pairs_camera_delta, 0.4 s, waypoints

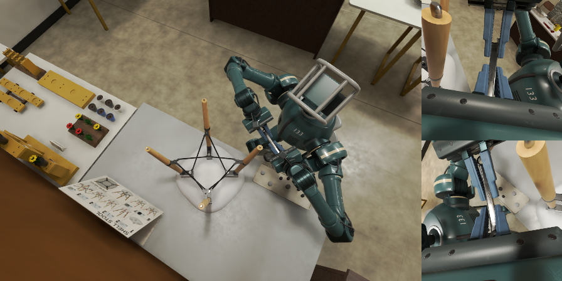R 240 -18 968, 54 68 50, -83 54 16, 14. L 263 20 962, -29 -56 77, 87 -49 -3, 12. Base. Camera 2003, -6 -40 -91

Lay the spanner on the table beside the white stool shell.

R: position x=+0 y=+0 z=+0 grip=-13 | L: position x=-1 y=+0 z=+0 grip=+16
